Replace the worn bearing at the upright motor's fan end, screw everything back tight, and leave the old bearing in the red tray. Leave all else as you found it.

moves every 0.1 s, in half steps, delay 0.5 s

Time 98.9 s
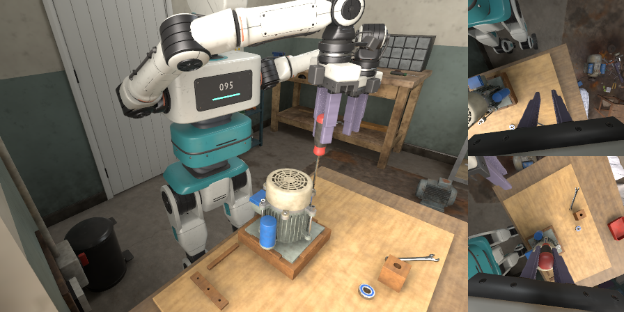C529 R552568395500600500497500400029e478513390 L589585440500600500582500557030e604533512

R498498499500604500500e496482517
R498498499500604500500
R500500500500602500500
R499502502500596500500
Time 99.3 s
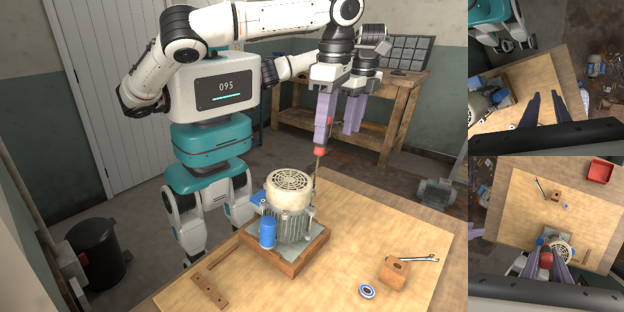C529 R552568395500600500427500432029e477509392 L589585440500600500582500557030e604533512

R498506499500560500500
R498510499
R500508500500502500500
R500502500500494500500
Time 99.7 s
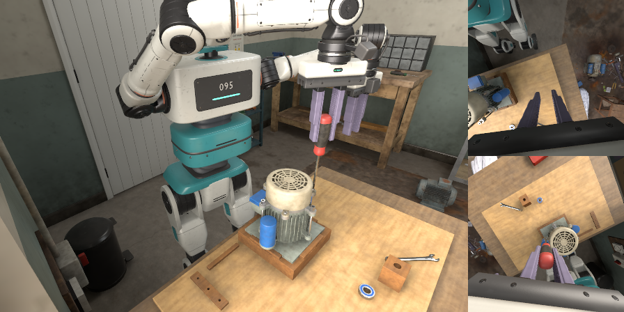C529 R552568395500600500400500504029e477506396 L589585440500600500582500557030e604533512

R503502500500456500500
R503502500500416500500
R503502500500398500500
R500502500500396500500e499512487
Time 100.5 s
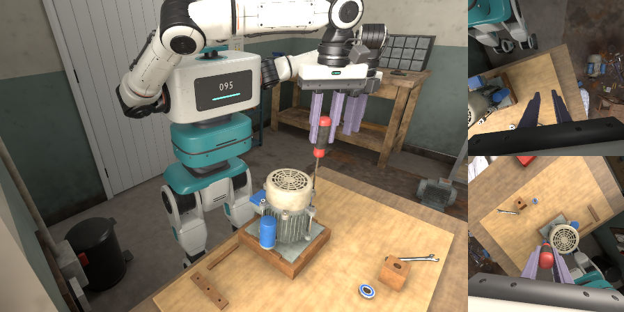C529 R552569395499600500402499478029e477507394 L589585440500600500582500557030e604533512

R502502501500396500500
R500502500500396500500
R500502500500398500500e501512491
R500502500500398500500
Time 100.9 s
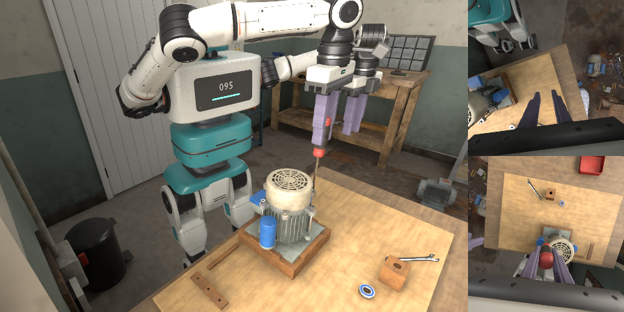C529 R552569395500600500447500415029e477511391 L589585440500600500582500557030e604533512

R500502500500396500500
R500502500500396500500
R500502500500396500500
R500502500500396500500
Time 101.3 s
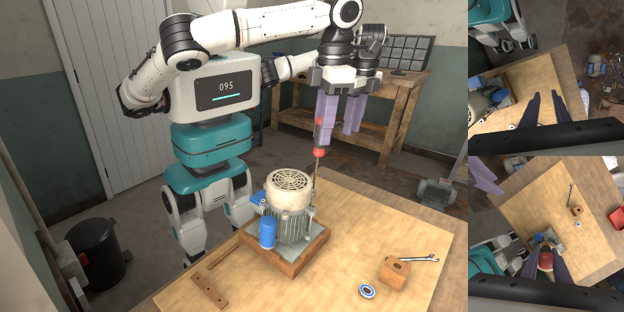C529 R552569396500600500523500403029e478514389 L589585440500600500582500557030e604533512

R498502499500398500500e500508493
R498502499500398500500
R498502499500396500500
R500502500500396500500
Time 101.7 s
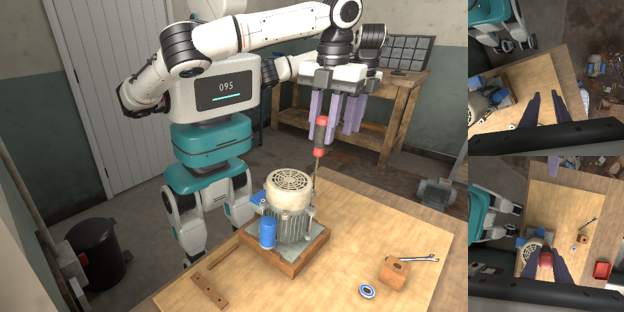C529 R552569396500600500586500449029e479517387 L589585440500600500582500557030e604533512

R501502498500396500500
R501502498500396500500
R500502497500398500500
R500502497500404500500
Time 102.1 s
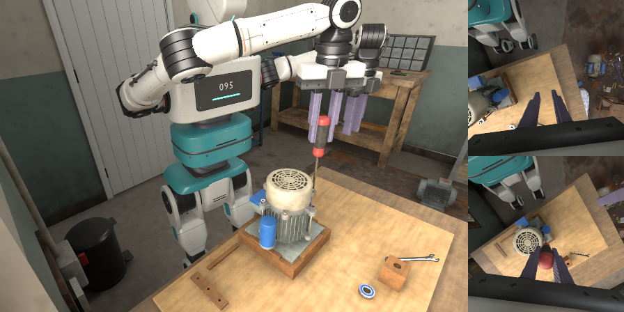C529 R551569396500600500597500525029e479519385 L589585440500600500582500557030e604533512

R500502500500440500500
hold
hold
R500502500500500500500
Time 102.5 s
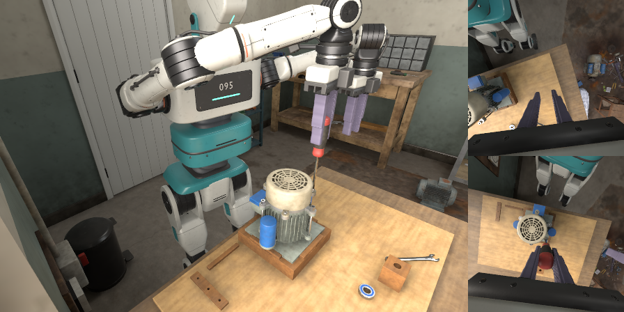C529 R551569395500600500550500587029e480522384 L589585440500600500582500557030e604533512

hold
hold
R500496500
R500492500500508500500
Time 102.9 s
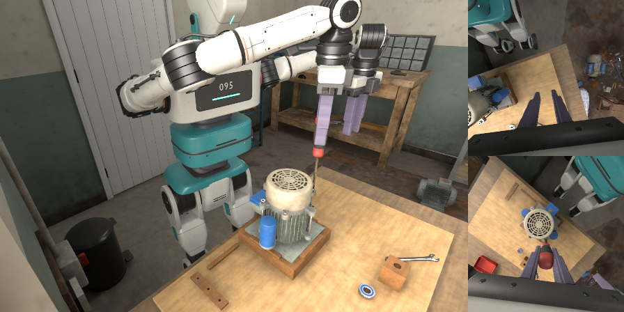C529 R551569395500600500525500597029e480523384 L589585440500600500582500557030e604533512

R502490501500544500500e497484508
R502494501500584500500
R502498501500602500500
R502500501500604500500
R502500501500602500500
R500500503501602498500
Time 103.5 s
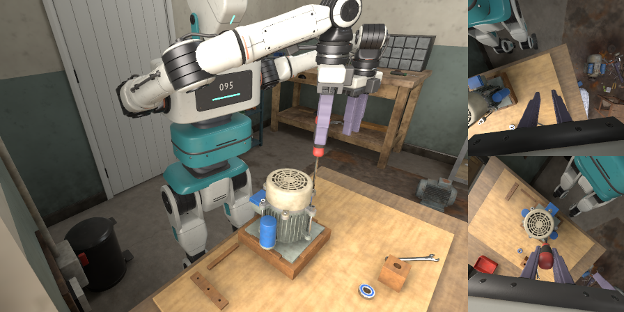C529 R551568395500600500532500595029e480522385 L589585440500600500582500557030e604533512

R502498501501604498500
R501498498500604500500
R501500498500602500500
R502500501500602500500e496482509
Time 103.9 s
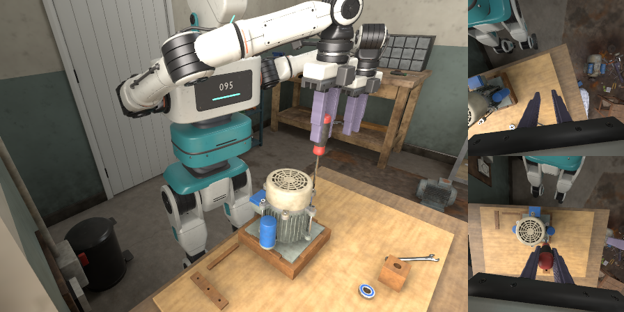C529 R551568396500600500588500547029e479519386 L589585440500600500582500557030e604533512

R502500501500604500500
R501500498500604500500
R501500498500604500500
R501498498500604500500
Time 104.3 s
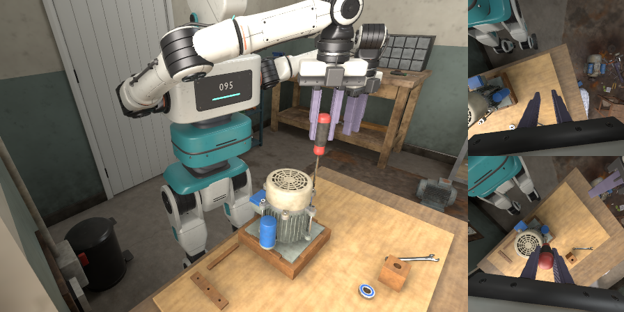C529 R552568396500600500595500470029e479517387 L589585440500600500582500557030e604533512

R501498498498602499500
R501500498498602499500
R498500499500604500500e495482511
R498500499500604500500
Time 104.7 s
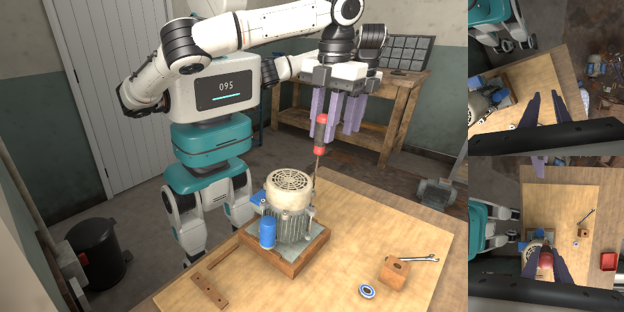C529 R552568395500600500545500411029e478514389 L589585440500600500582500557030e604533512

R498498499500602500500
R498498499500602500500
R500498497500604500500
R498500499500604500500
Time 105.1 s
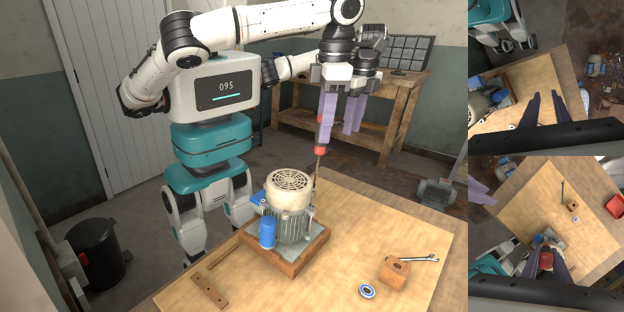C529 R552568395500600500468500405029e478511391 L589585440500600500582500557030e604533512

R497500500500604500500e495480518
R497502500500596500500
R500506500500558500500
R500510500500520500500
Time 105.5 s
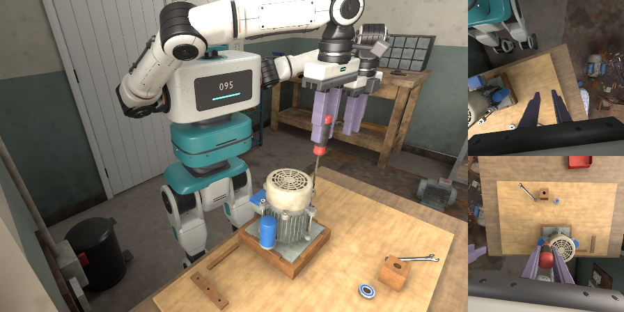C529 R552568395500600500410500456029e477508393 L589585440500600500582500557030e604533512

R500508500
R500502500500492500500
R501502498500456500500
R503502500500416500500
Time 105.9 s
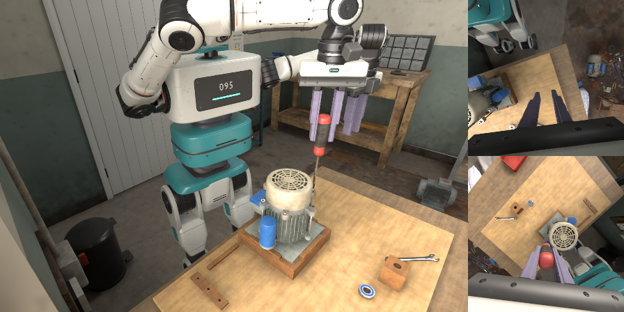C529 R551568395500600500404500527029e476505396 L589585440500600500582500557030e604533512

R503502500500398500500
R502502501500396500500
R500502500501396498500
R500502500501396498500
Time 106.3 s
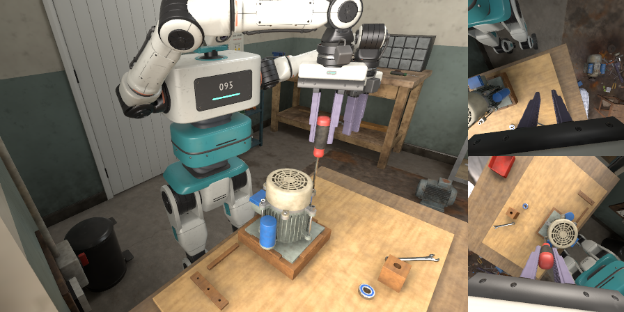C529 R551569395500600500403500524029e476505396 L589585440500600500582500557030e604533512

R502502501500396500500e501512491
R502502501500396500500
R502504501500396500500
R502504501500396500500
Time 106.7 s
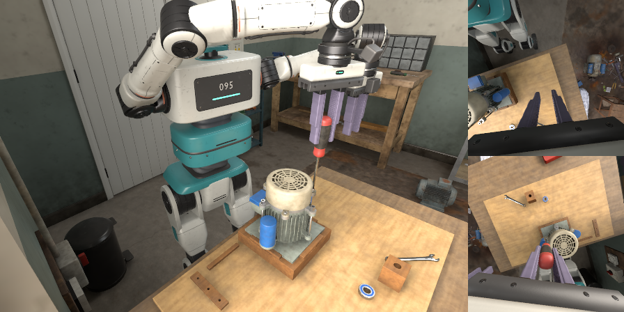C529 R552569395500600500413499451029e477509392 L589585440500600500582500557030e604533512

R502504501500396500500
R500504500500396500500
R500504500500396500500
R500504500500398500500
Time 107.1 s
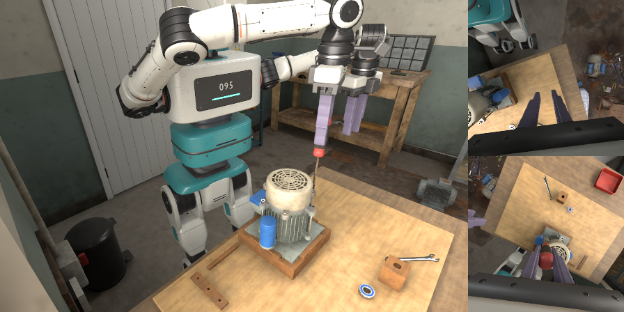C529 R552569395500600500474500403029e478512390 L589585440500600500582500557030e604533512

R500504500500398500500e500510493
R498504499502396501500
R498504499500396500500
R498504499500396500500
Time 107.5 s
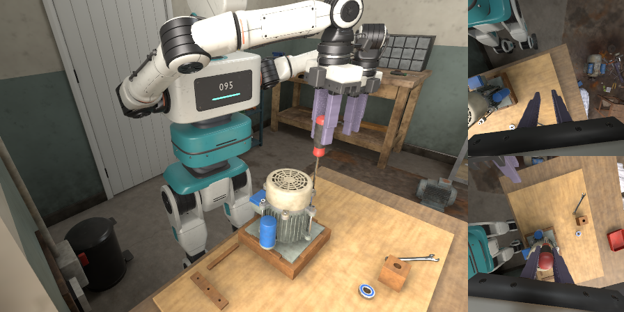C529 R552569396500600500551500414029e478516388 L589585440500600500582500557030e604533512

R498504499500396500500
R500504497500396500500
R501504498500396500500
R501504498500396500500
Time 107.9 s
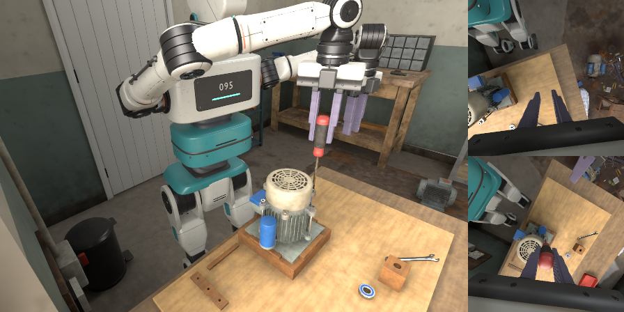C529 R551569396500600500597500476029e479518386 L589585440500600500582500557030e604533512

R501504498500396500500
R501504498500404500500e500504497
R500504500500440500500
R500504500
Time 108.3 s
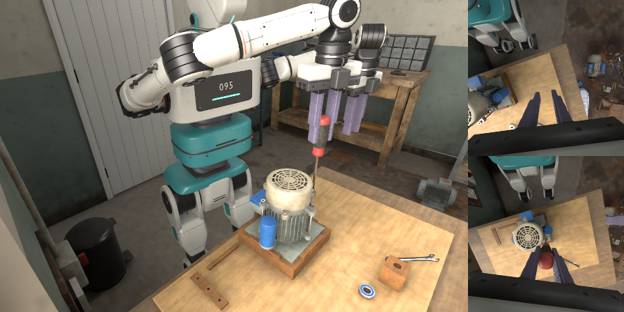C529 R551569396500600500585500553029e479521385 L589585440500600500582500557030e604533512

hold
hold
R501502498
R503500500
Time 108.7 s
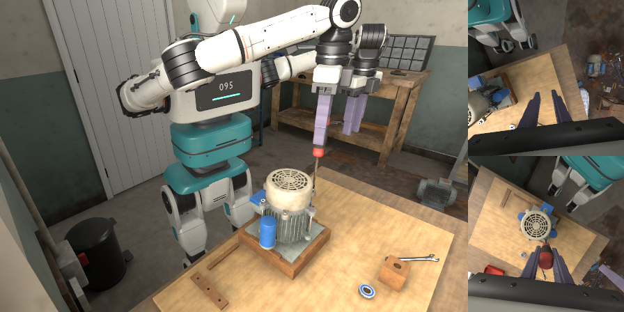C529 R551569395500600500529500596029e479522384 L589585440500600500582500557030e604533512

R502498501
R500496500
R500494500
R500490500500504500500
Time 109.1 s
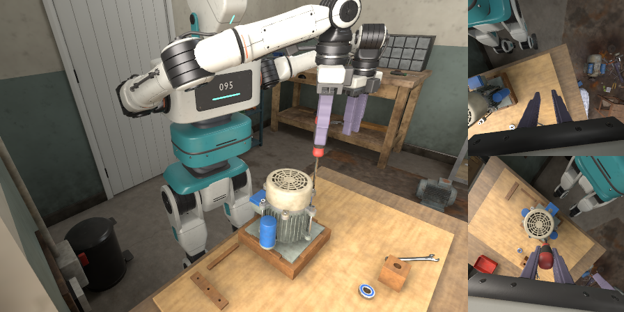C529 R551569395500600500525500597029e479522384 L589585440500600500582500557030e604533512

R500476500500528500500
R500462500500556500500
R500456500500580500500e498460528
R500458500500600500500e497458529
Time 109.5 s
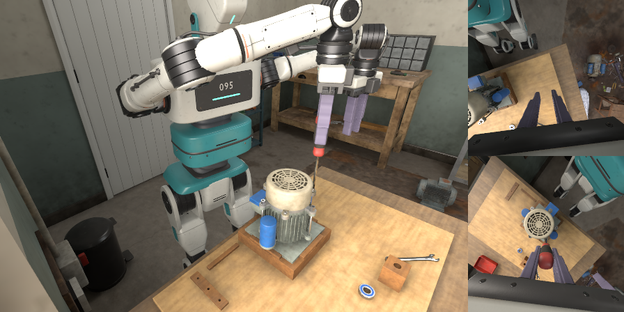C529 R551568395500600500525500597029e480522385 L589585440500600500582500557030e604533512

R500458500500608500500e499468526
R497460498500608500500e499476522
R493468493500608500500e492480514
R486478485500610500500e485482504
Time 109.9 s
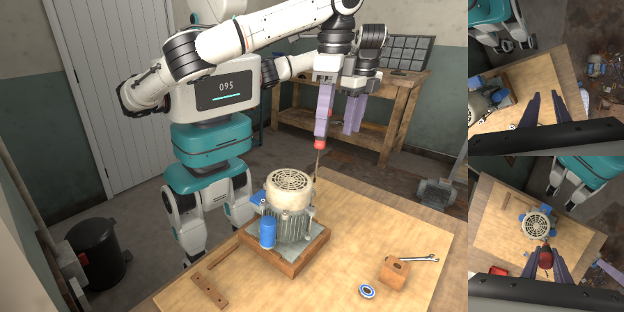C529 R551561395500600500560500580029e480517389 L589585440500600500582500557030e604533512

R479486478500610500500
R473494472500608500500
R472498470500610500500
R470500469500610500500
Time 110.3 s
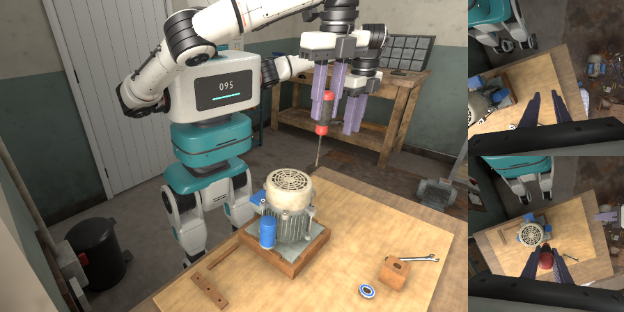C529 R550553395500600500600500509029e480511393 L589585440500600500582500557030e604533512

R470500469500608500500
R470498469500610500500e462480491
R470498469500610500500e465478495
R470498469500610500500e465482495
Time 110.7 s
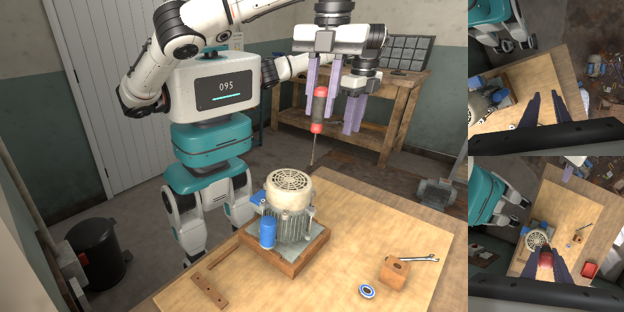C529 R545551389500600500573500432029e474507391 L589585440500600500582500557030e604533512

R470500469500608500500e466484496
R470500469500608500500
R474504474500610500500
R478510480499610502500
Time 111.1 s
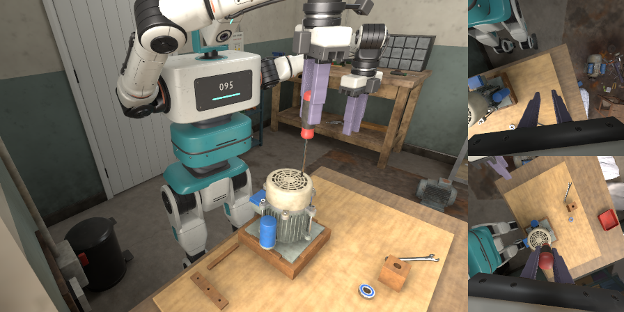C529 R538551382500600500498500400029e466504388 L589585440500600500582500557030e604533512

R484520484499610502500
R490530490500608500500
R496536495500608500500
R498540499500610500500
